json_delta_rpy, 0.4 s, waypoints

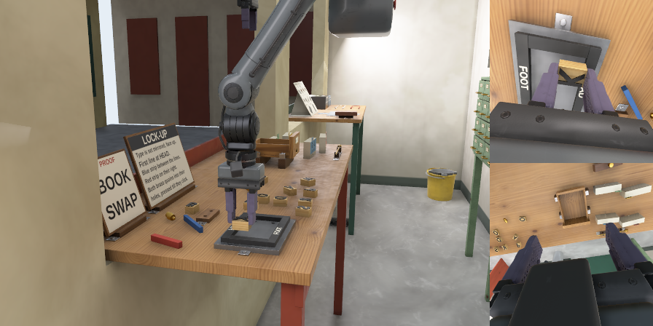R 447 -294 550, 0 0 -100, 0 -100 0, 94. L 215 577 62, 0 0 -100, 100 1 0, 37. Base. Camera -73 1505 395, 28 -94 -21, -96 -29 -1

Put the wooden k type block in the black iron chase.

{"right": {"position": {"x": -0.1, "y": -0.2, "z": 0.1}}, "left": {"position": {"x": 1.6, "y": 3.2, "z": -21.1}, "rotation": {"roll": 0.1, "pitch": 0.0, "yaw": -0.1}, "grip": 0.28}, "base": {"forward": 0.1, "left": 0.0, "turn_left": 0.0}}
